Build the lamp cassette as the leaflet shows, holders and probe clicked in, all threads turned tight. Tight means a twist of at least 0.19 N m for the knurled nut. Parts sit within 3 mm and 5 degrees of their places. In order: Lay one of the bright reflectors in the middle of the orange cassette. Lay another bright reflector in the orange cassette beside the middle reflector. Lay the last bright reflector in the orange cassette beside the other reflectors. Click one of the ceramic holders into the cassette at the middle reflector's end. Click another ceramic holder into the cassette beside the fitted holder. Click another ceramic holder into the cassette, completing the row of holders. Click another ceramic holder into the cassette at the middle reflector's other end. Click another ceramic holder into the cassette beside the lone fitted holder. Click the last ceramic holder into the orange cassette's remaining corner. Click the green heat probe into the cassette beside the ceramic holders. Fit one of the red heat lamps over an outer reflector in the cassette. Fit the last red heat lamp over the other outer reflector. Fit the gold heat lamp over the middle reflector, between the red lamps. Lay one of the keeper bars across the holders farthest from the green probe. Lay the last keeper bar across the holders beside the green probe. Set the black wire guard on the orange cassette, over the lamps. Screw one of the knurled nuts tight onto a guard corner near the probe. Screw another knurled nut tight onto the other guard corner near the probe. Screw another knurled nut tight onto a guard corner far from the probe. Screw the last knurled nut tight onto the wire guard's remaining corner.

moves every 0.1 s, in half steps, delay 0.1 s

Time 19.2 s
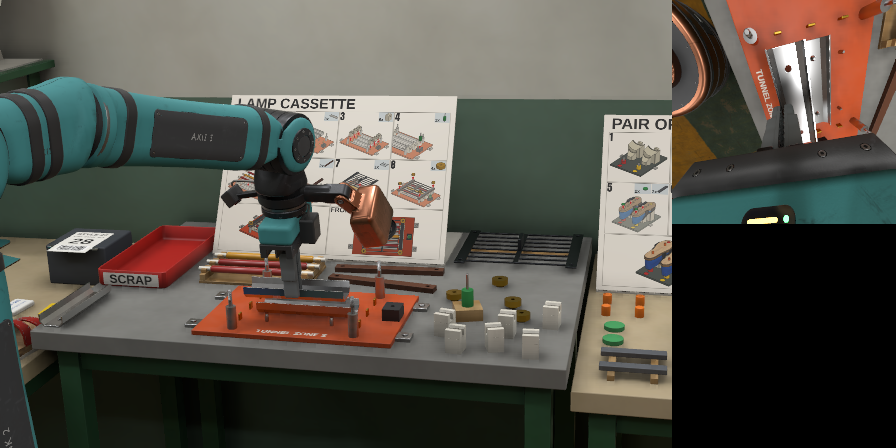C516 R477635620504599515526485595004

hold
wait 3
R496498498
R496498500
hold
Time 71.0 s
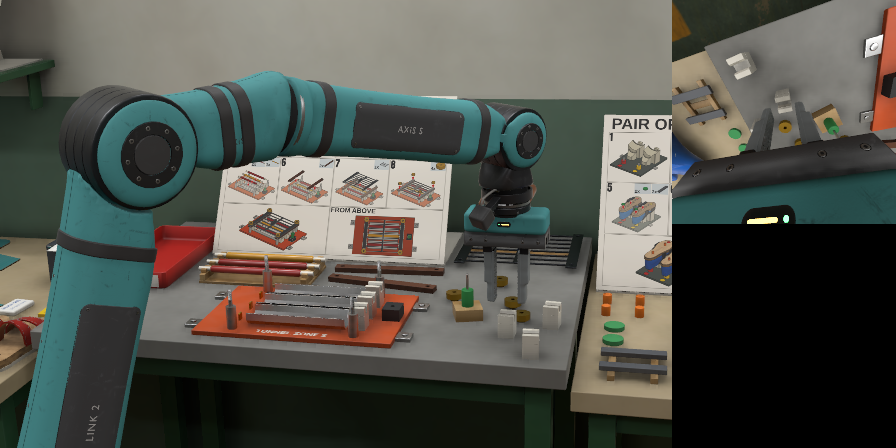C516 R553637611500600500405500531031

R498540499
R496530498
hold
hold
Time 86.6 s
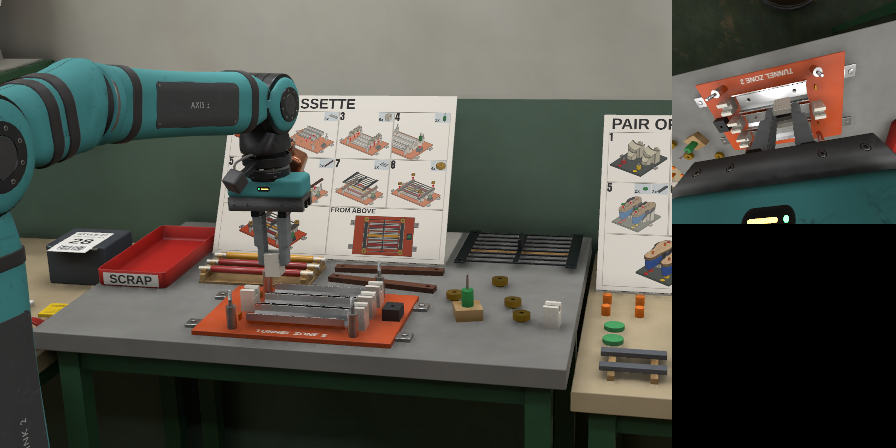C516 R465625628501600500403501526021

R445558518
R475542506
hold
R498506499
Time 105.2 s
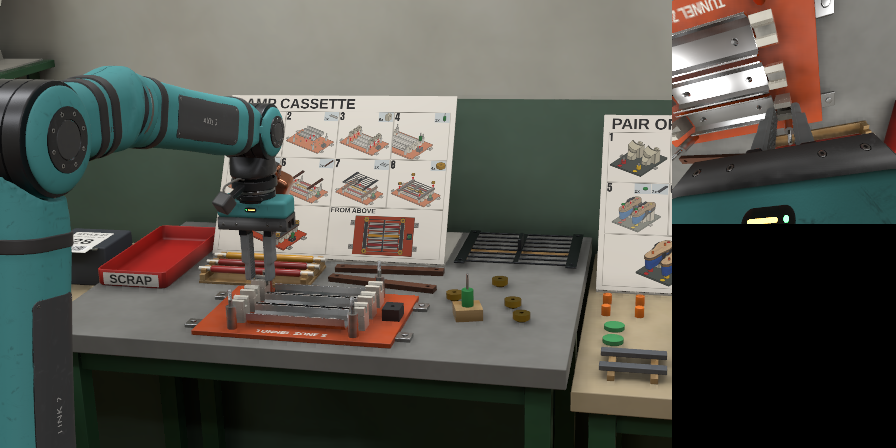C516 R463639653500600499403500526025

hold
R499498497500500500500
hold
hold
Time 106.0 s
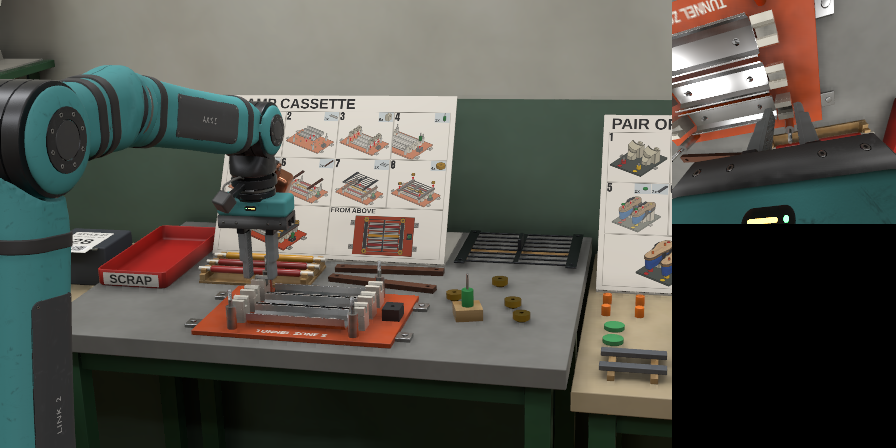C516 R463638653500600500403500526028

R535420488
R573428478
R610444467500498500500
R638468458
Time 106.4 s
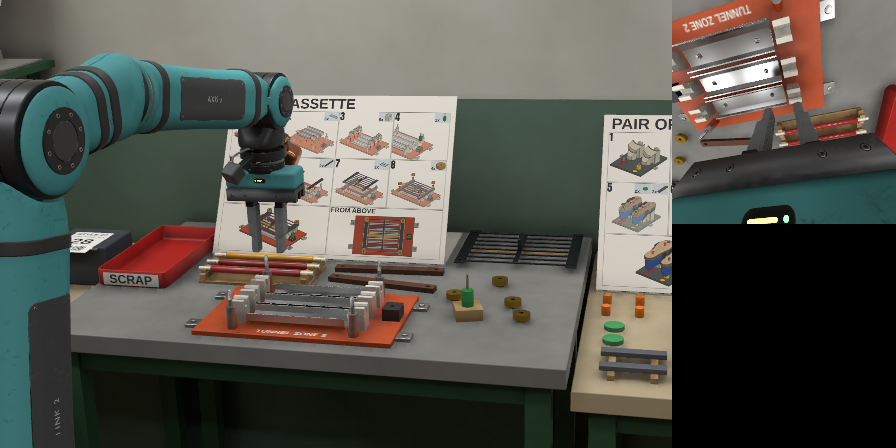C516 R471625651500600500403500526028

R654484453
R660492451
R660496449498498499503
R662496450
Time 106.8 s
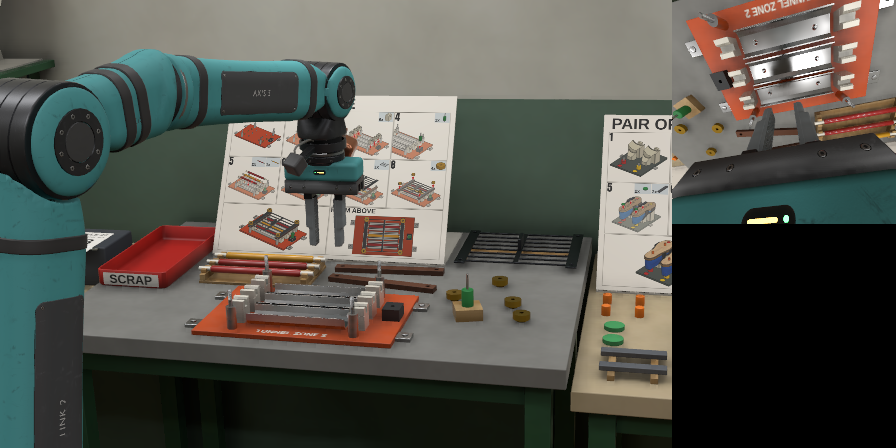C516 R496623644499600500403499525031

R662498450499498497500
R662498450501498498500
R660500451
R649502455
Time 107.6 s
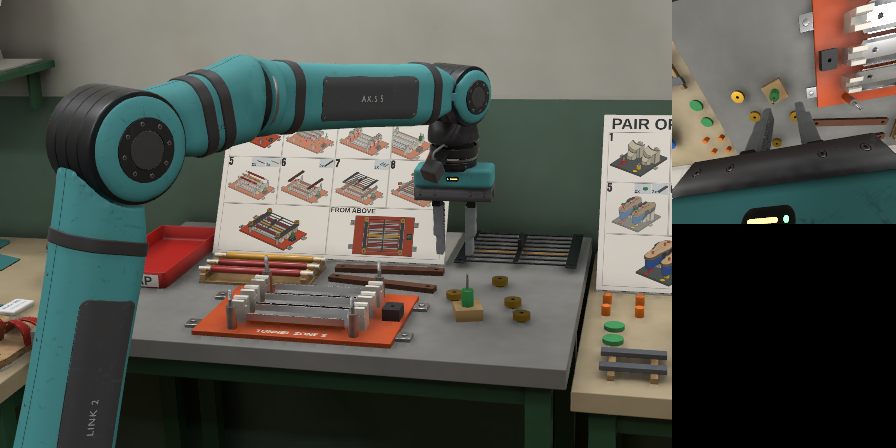C516 R539625631500600500403500523031

hold
hold
hold
hold
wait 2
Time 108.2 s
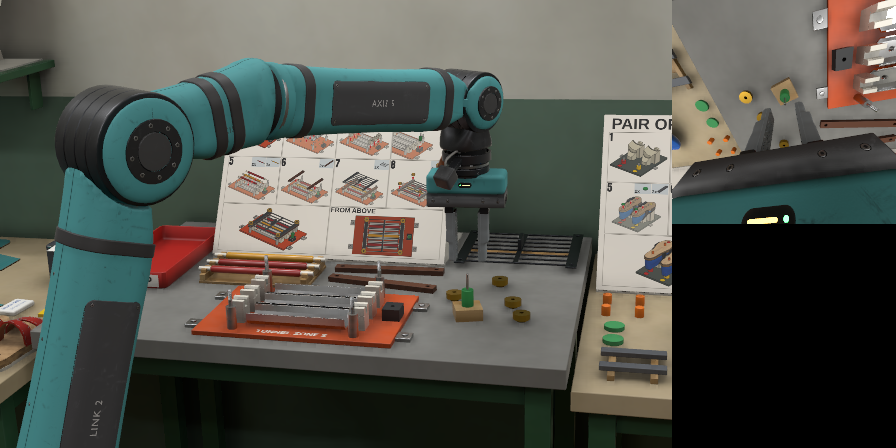C516 R541627630500600500403500523031

R496496500
R495496502
hold
hold
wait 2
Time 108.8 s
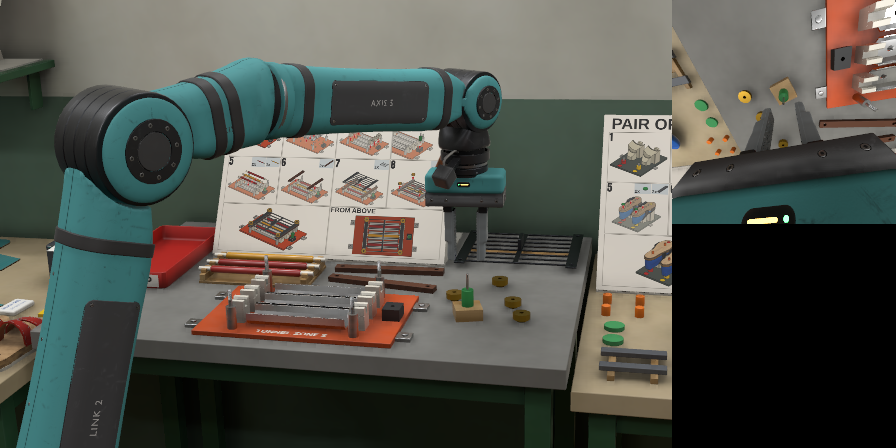C516 R541626630500600500403500523031

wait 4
R499514497
R499532497
R499552497
R498564499
R498562499
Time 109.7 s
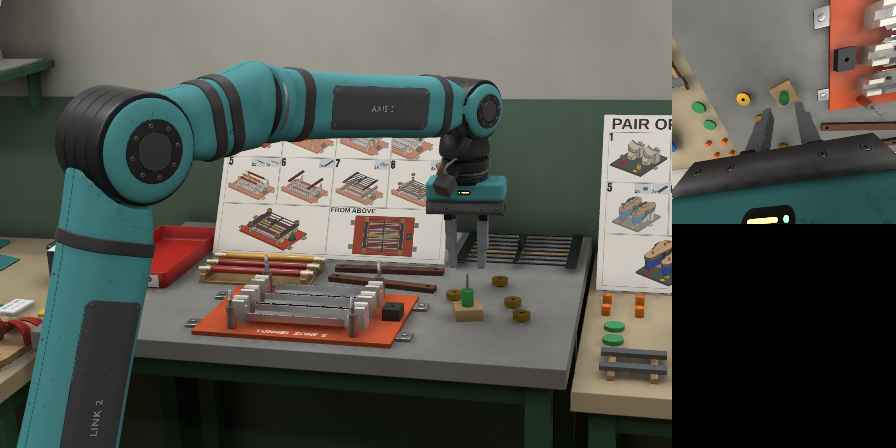C516 R541632630500600500403500523031

R496554498
R498540499
R496528498
hold
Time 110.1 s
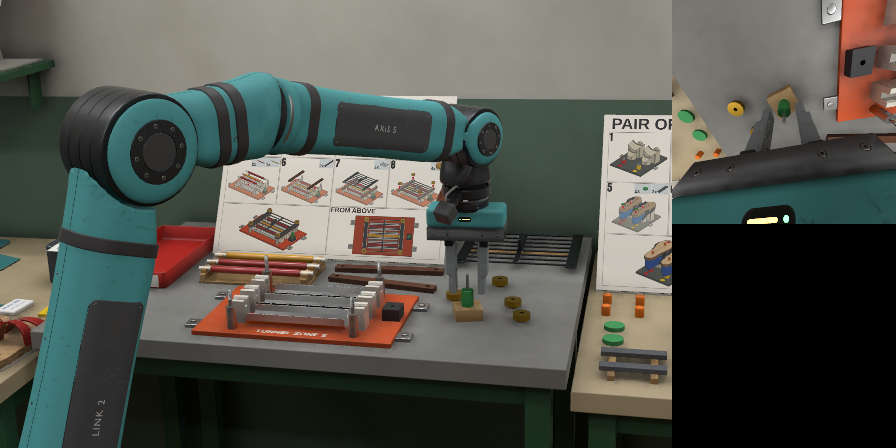C516 R541641630500600500403500523031

R498506499
hold
R498498499500500500469
hold
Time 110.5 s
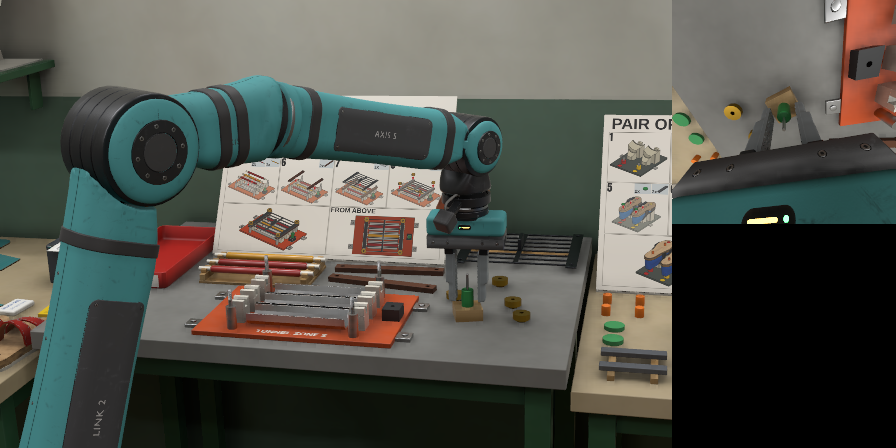C516 R541642630500600500403500523031

hold
hold
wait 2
R498478499
R496456498
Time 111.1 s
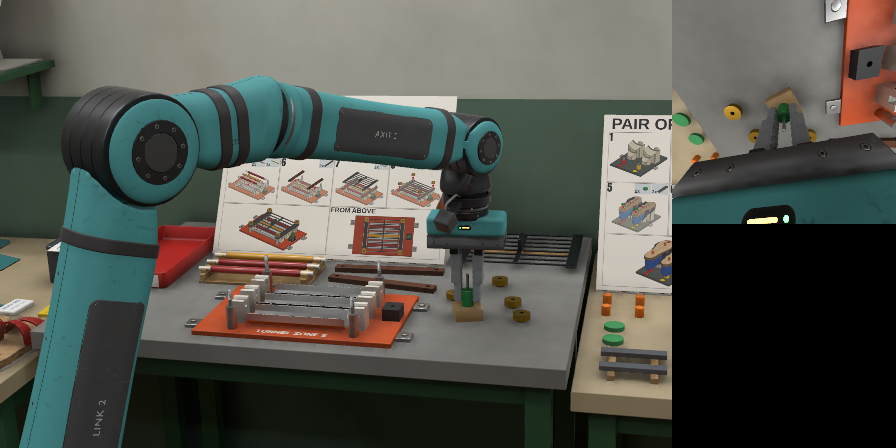C516 R541642630500600500403500523016

R492422498
R483398498
R458394495
R430406493
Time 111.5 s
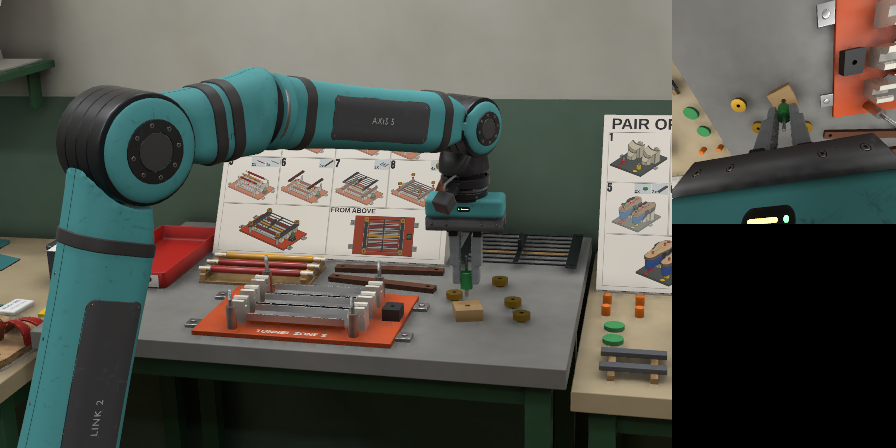C516 R540631630500600500403500523016

R396438490
R374470485
R376510486
R395540487
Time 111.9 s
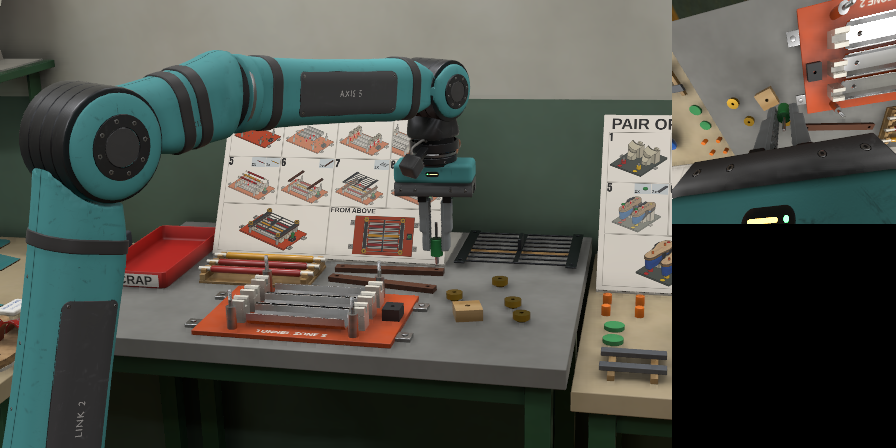C516 R524622628501600500403501523016

R433554492
R462552495
R483536498
hold
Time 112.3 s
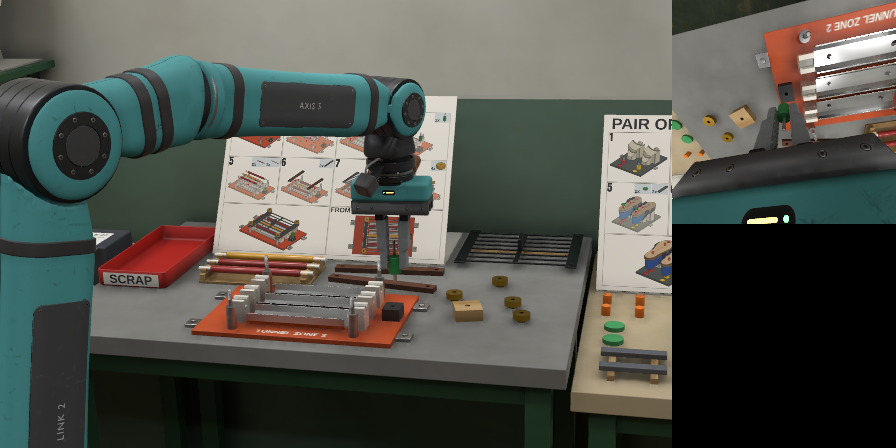C516 R514629627501600500403501523016

hold
hold
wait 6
R499510497
R499522497
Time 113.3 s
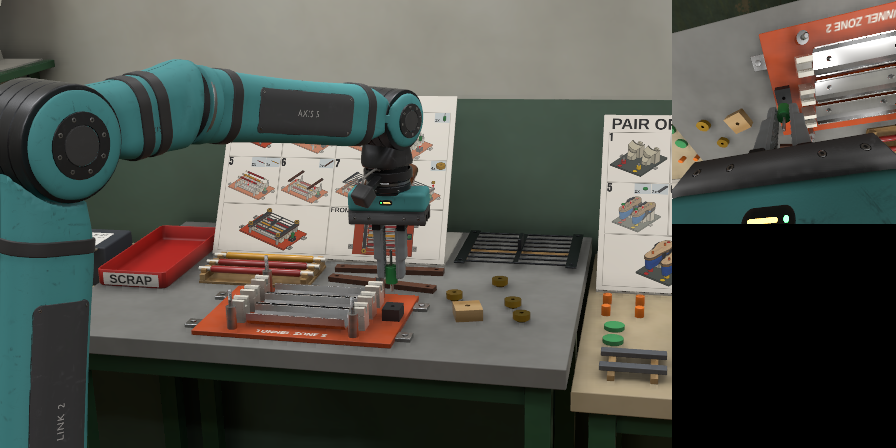C516 R513631627500600500403500523016

R499528497
R498526499
R498518499
R498512499
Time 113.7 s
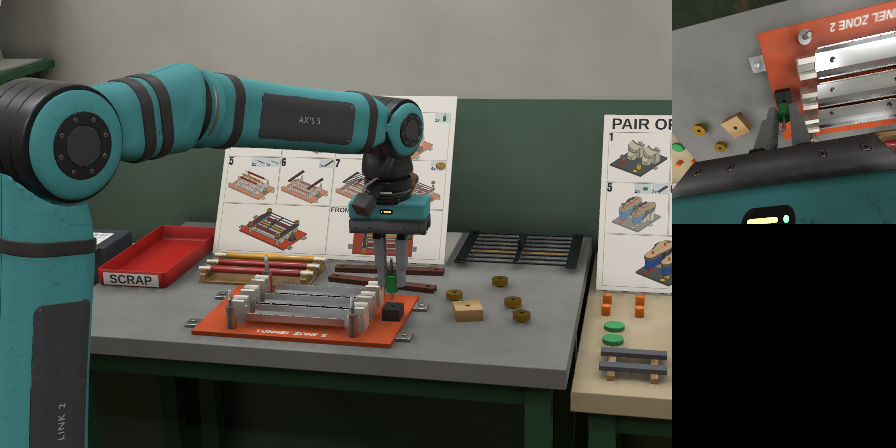C516 R513635627500600500403500523016

R498508499
R498506499
hold
hold
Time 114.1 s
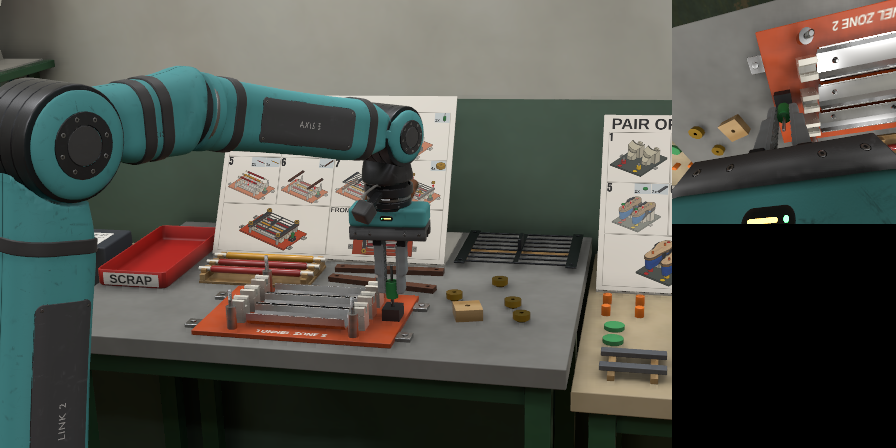C516 R513637627500600500403500523016

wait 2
R499504497
R499510497
R498516499
R498520499
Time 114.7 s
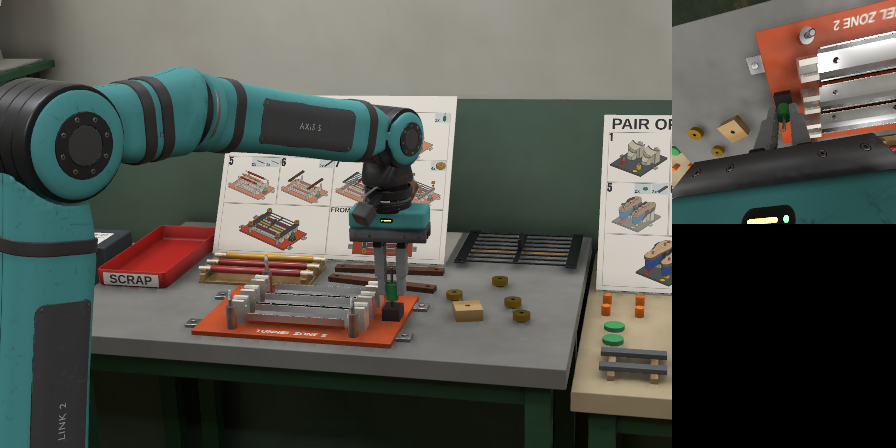C516 R513638627500600500403500523016

R498522499
R498522499
hold
hold
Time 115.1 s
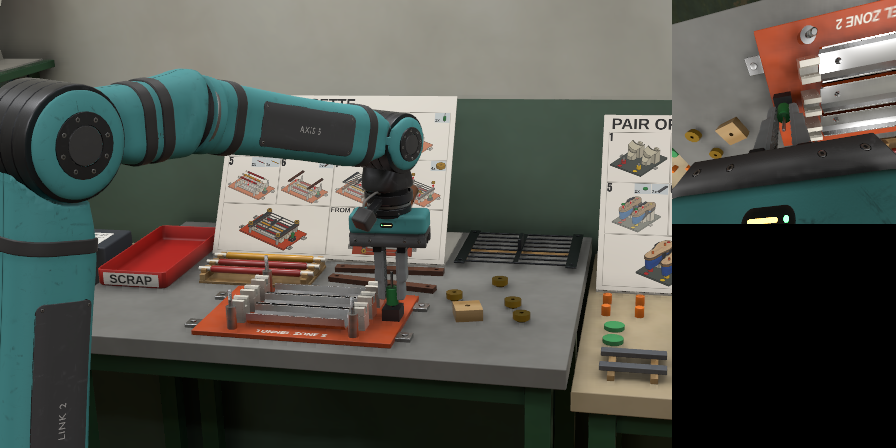C516 R513640627501600500403501523016

R498502499
R498494499
hold
R498492499
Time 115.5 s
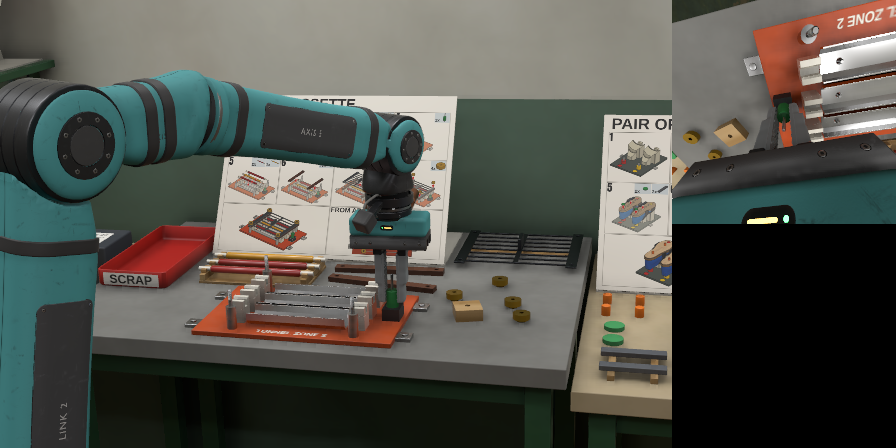C516 R513640627500600500403500523016

hold
hold
R498492499500500500510
hold
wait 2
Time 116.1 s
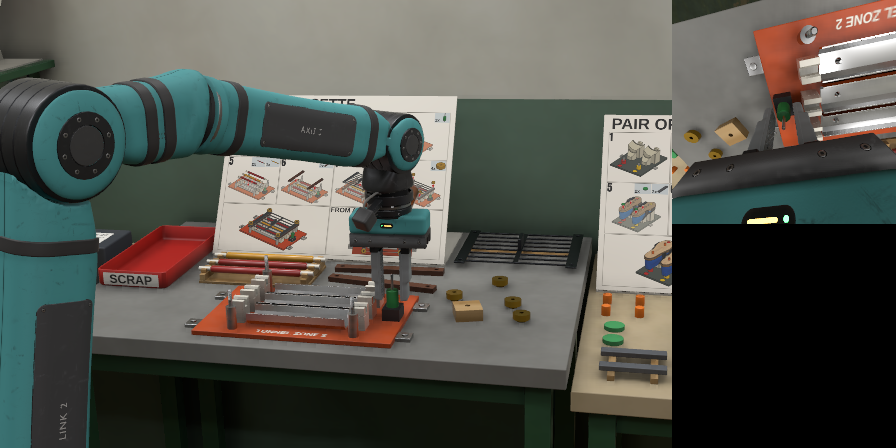C516 R513640627500600500403500523026

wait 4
R499498497
hold
hold
R499476497
R499452497500502500500
R497412501500510500500
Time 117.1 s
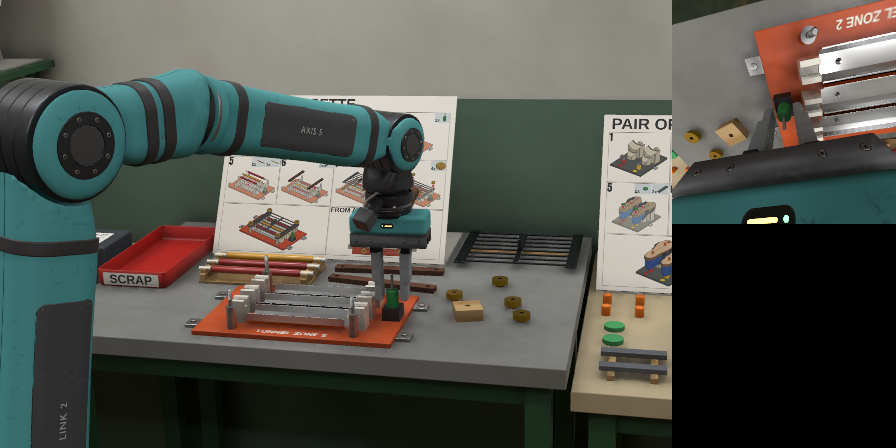C516 R513639627500600500403500523026

R490384506500524500500
R473374524500540500500
R447384545500556500500
R416416573500566500500
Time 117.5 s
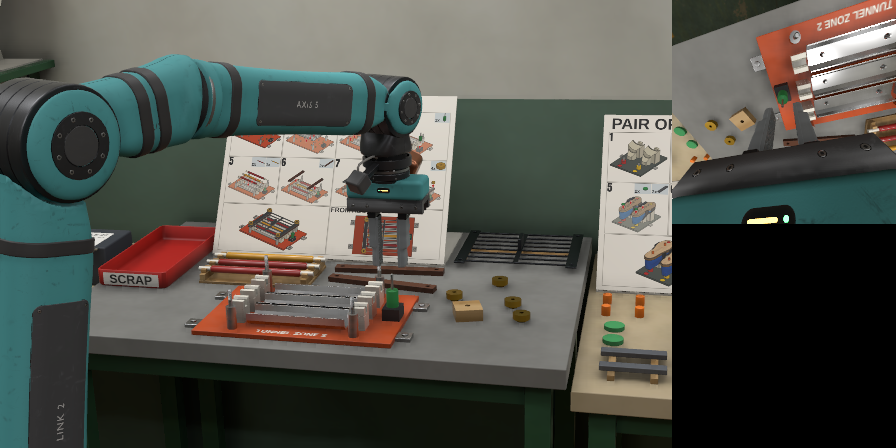C516 R511622629500600500407500536026

R391448596500574500500
R375474611500578500500
R370488617500580500500
R367496618502582501500
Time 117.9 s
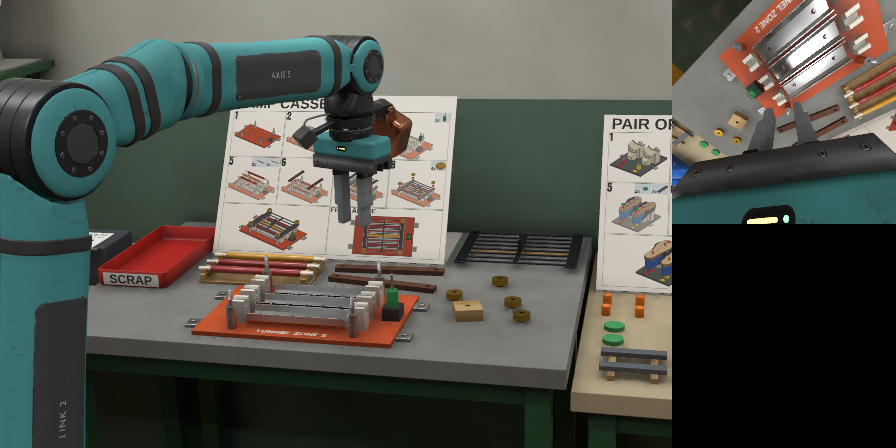C516 R498613641500600499424501565026

R367500618502582501500
R367502618502582501500
R371510615502580501497
R382534605502576501497
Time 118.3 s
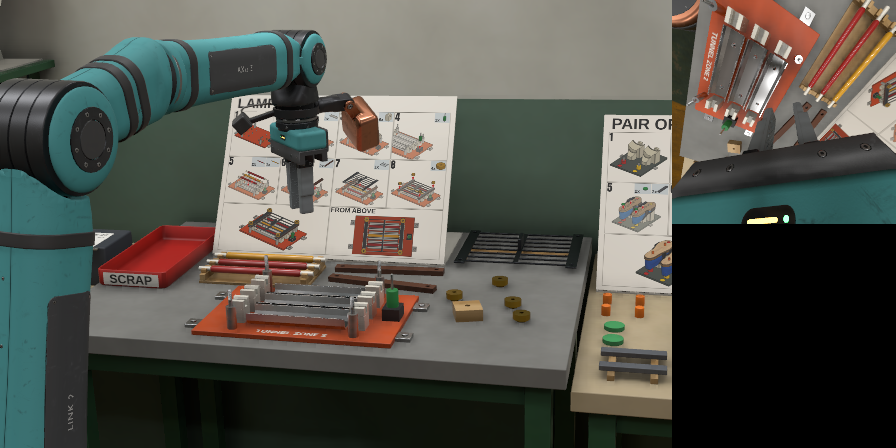C516 R477613660500600500460500592026

R400562587502574501500
R430594562500570500500
R458610535500564500500
R481604515502552501500
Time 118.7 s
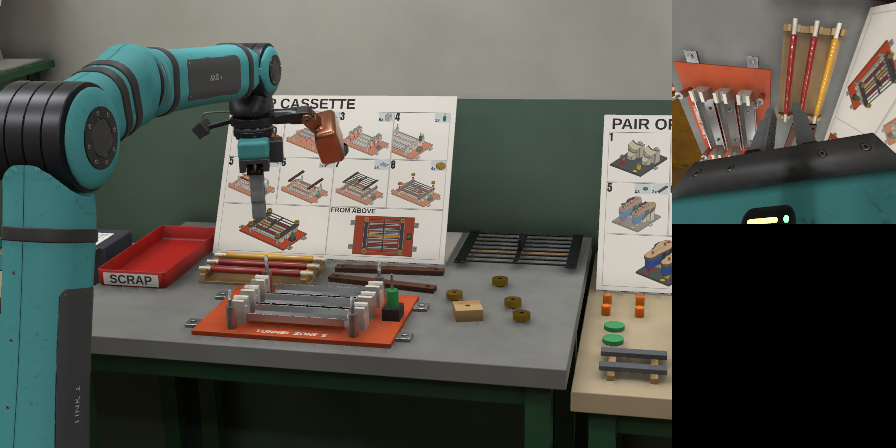C516 R460624676501600500505500600023

R494582504502536501500
R499548497502522501500
R502524496
hold
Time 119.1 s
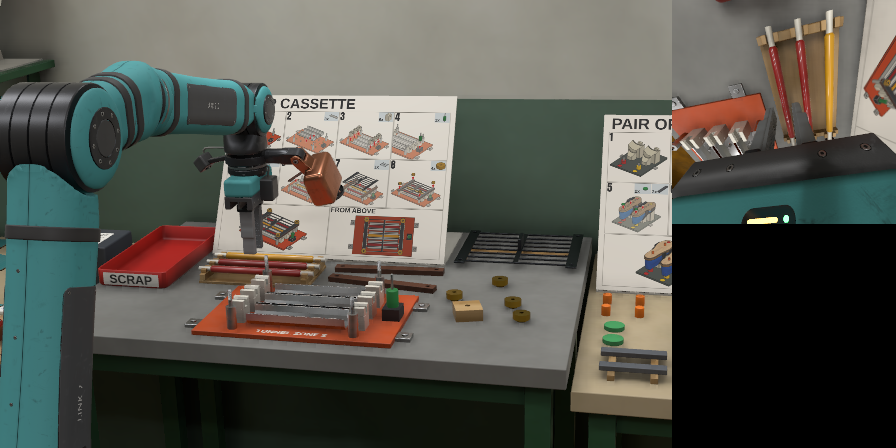C516 R458637678500600500526500597023

hold
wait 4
R502496496
hold
hold
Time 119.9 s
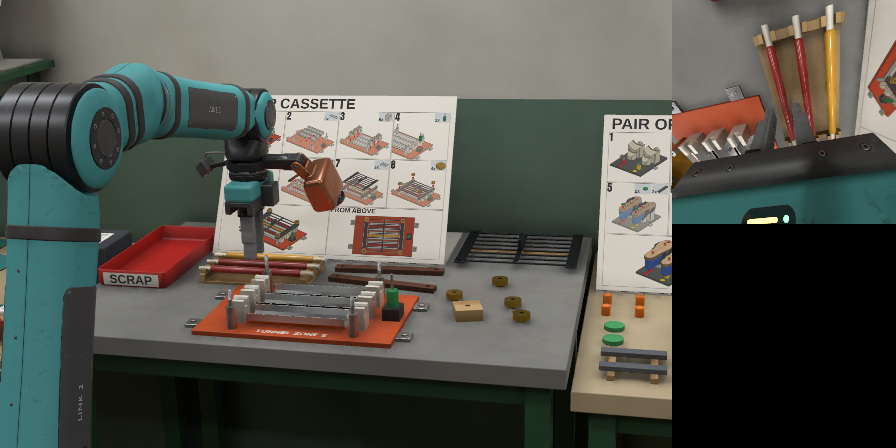C516 R459637678500600500526500596023

hold
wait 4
R500512500
R500526500
R500536500
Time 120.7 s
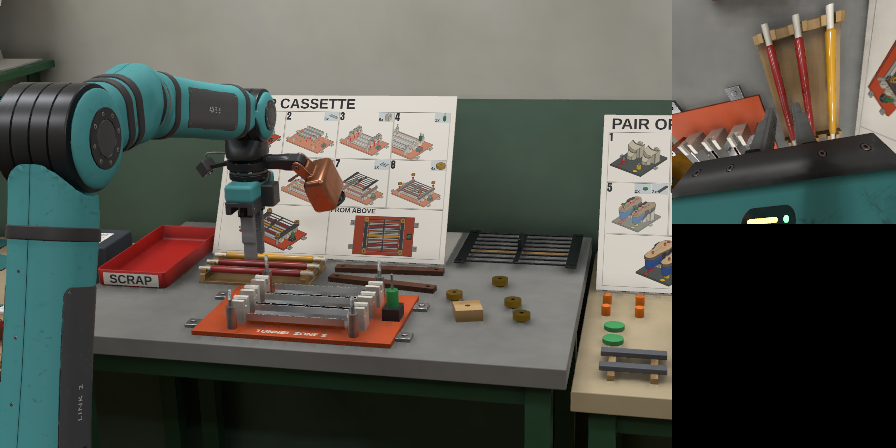C516 R459639678500600500526500596023

R501536498
R499530497
R499522497
R499514497
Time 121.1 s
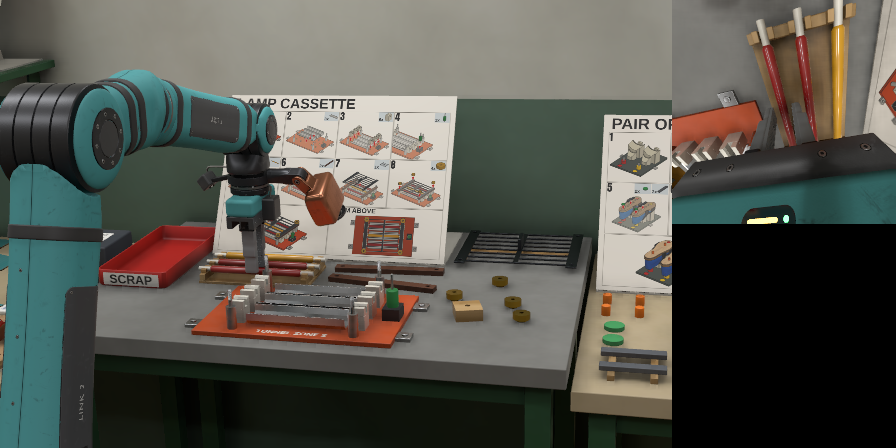C516 R459644678500600500526500596023

hold
R501500498
hold
R501496498500498500485
hold
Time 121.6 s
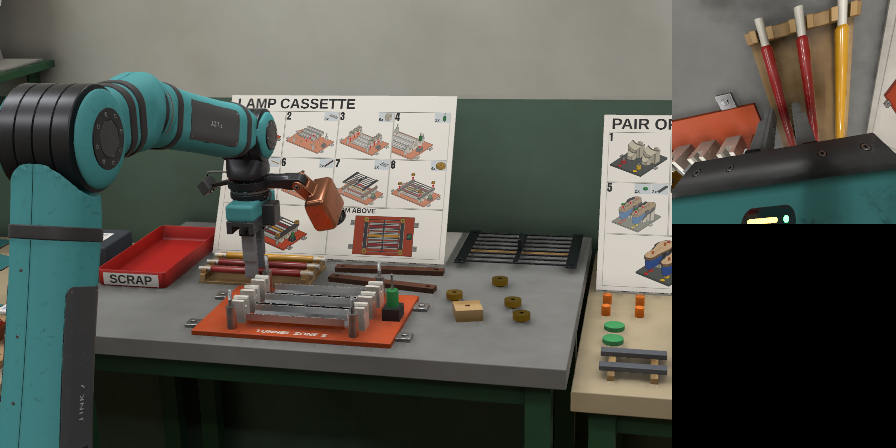C516 R459645678500600500526500596023

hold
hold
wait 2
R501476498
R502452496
